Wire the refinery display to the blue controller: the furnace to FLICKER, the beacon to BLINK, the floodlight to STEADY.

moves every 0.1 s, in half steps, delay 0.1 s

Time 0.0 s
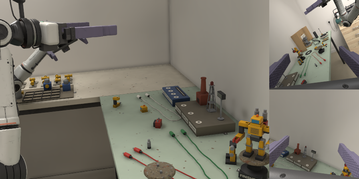C518 R477529479580507560560498420128e423595414 L434563587542507410415537463128e350607631

hold
R505506497498500501500 L504504491499502498500
R515518494497500504476 L513510477494504494481
R523530492490500510500 L524516460501506488500
R525536491480500518460 L534524445513506482461
R526540488471500527460 L544528438532500483500
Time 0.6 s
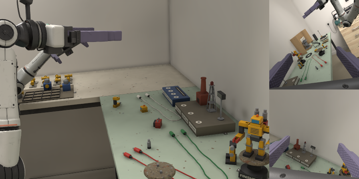C518 R481534478579515559560497420113e422595413 L438566580539505408416543466103e353610627

R527548483465502532460 L553530437549494489478
R527546479466506530470 L551534447559490495500
R525538479469508526467 L542538464563488502480e555442527
R524530482476508520500 L528538480558488507500e553442522
R521522484486508512500 L519532490549488507480e545444516
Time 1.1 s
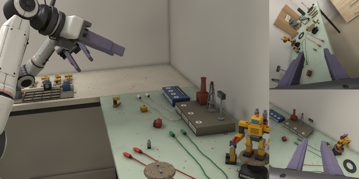C518 R489546473572554544558488419031e420567398 L450577565545549426420559490050e370597631

R514516492495504507500 L514524492538490507500e540458506
L511516492525494505500
L509510491514496504500
hold
L500500500
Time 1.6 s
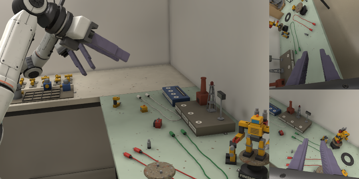C518 R490548472571557541557488418031e421565398 L453581563546566440418557498031e377590631

hold
hold
B504500503
B514500511
B528501521
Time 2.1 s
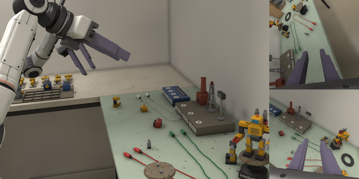C518 R493547474571557542558488419031e425565400 L454580565548565441418557497031e378590633

R506504503498500501500 L504504503500500500500 B541501531
B551501538
L501500502 B557502543
R501500502 L501500502 B560503545
B559503544
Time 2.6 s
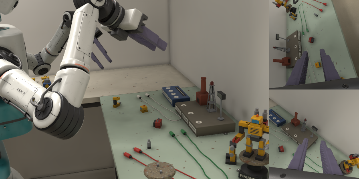C518 R523548508564557552569488429031e467565425 L472581593556565449419557485031e385590648

B554502540
B545501535
B534501527
B522501517
R497498495 L498498496
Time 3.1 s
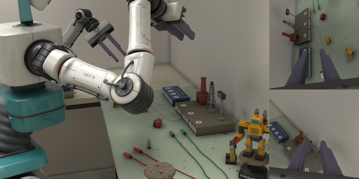C518 R544548539557558559577488438031e498565449 L483581617561565456422557475031e390590661

hold
hold
hold
R502502504
hold
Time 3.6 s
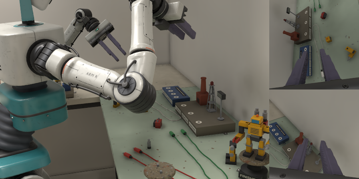C518 R544548539557557559577488438031e497565448 L482581616561565456422557475031e390590660

hold
hold
R496512514 L498506517503498501500
R491524530498498501500 L496514534508494502500
R485536549494492501500 L495522553517490507500
R481546562489486501500 L496526568528484510500
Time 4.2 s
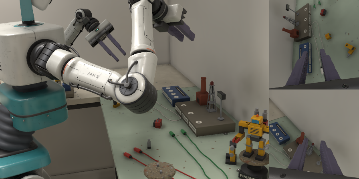C518 R542551543556558559578487439031e500566452 L482583621562568461422557476031e388589662

R477556579485478501500 L495530583538482511500
R473564589483472502500 L491534596546480509500
R469568594484470504500 L485534602549482507500
R468570592484470504500 L481532599548486504500
R466570593487470505500 L481532587538490500500e456502508
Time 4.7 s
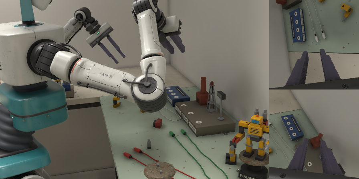C518 R535569566540568561590482461031e509573471 L479591646559581501420559486031e382582667

R466570593489470506500 L481532574526496497500e449512503
R467572591492468507500 L485526556514500497500e451508502
R465572592492468507500 L491516539507502496500
R467572591495468507500 L497508520
R467570591496468509500 L499504507
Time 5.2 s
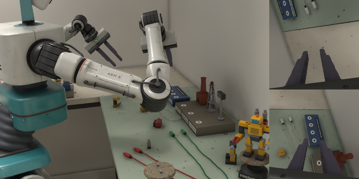C518 R526589592517576562599485492031e511581491 L475598662561577517422563495031e371584667

R466570589496466509500
R469568590498464508500
R469566585499464510500e485522577
R470564580501466511500
R474558566501470511500
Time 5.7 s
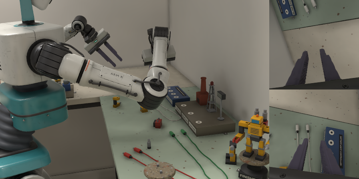C518 R518606615491579561597493523031e509586508 L475598663561577517422563495031e371584667

R479548550502474508500
R486538533503484505500
R493528520
R496516509500500500500
R499504503
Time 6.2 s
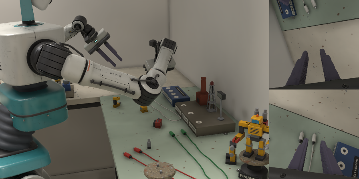C518 R512619627474577558591500541031e504588521 L475598663561577517422563495031e371584667

hold
hold
hold
hold
R498512508500500500493
R493526517500500500492
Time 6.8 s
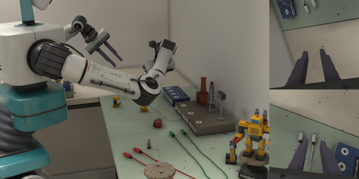C518 R512620628474577558591499541031e504588521 L475598663561577517422563495031e371584667

R490536524
R490538524498502501500
R490538524
R491534521
R492526515
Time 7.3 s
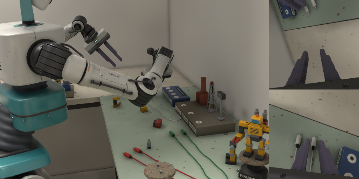C518 R510629634474578558591500541023e501590525 L475598663561577517422563495031e371584667

R496516509
R498506505
hold
R500500500
R500500500500500500477
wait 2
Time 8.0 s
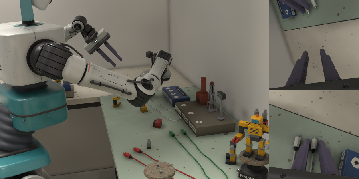C518 R509633636474578558591500540023e500591527 L475598663561577517422563495031e371584667

hold
hold
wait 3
R502484495
R504468491502500499500
R510452485500498491500
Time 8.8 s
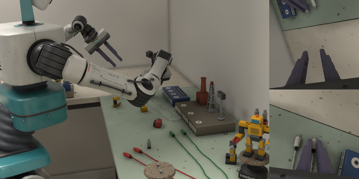C518 R509630635475578558592500540012e501591526 L475598663561577517422563495031e371584667

R516444482497494481500
R523444479493488465500
R529448478489484449500e519460501
R533452477485480442500
R535456481481476440500
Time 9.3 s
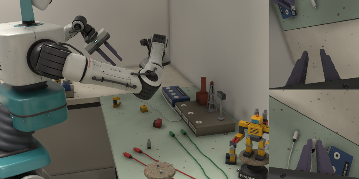C518 R514617630492585553585478548012e505583525 L475598663561577517422563495031e371584667

R539462488478472439500
R538468495477470440500
R537474501476470443500
R538480507472468445500
R535488510470466445500
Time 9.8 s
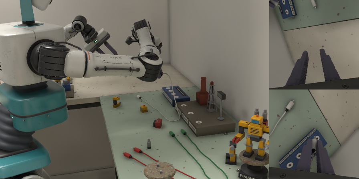C518 R524607628530587538547452574012e508569530 L475598663561577517422563495031e371584667

R531494515469466446500
R524502519466466450500
R516508521464466451500
R507518521465466456500
R502526520466468462500
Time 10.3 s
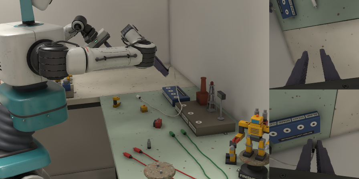C518 R532607633564573526492472596012e502561542 L475598663561577517422563495031e371584667

R500532516469472469500
R501532511476476477500e489514513
R504532507486486487500e492518507
R505528504494494497500e495516503
R501516502e499506498
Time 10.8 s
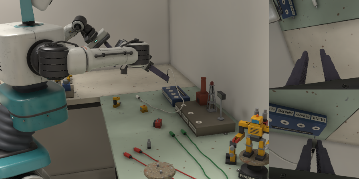C518 R533614636574563525469498595012e499563546 L475598663561577517422563495031e371584667

Re501504497
hold
R500500500500500500500
hold
R500502500
R501506502499498498500
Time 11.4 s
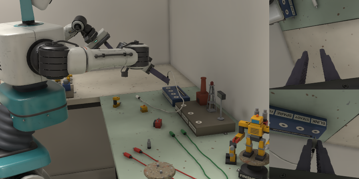C518 R533616636573563526468499595012e499564546 L475598663561577517422563495031e371584667

R501512502
R500514500499498498500
R500514500
R500512500e499496503
R500512500e498492505
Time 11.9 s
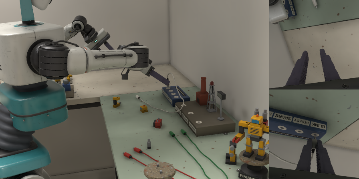C518 R533619636574562526466500594012e499566546 L475598663561577517422563495031e371584667

R500514500499500503500e499492503
R499518498497500504500e497498504
R497524499498500505500
R496532497497500506500
R495538498496500509500
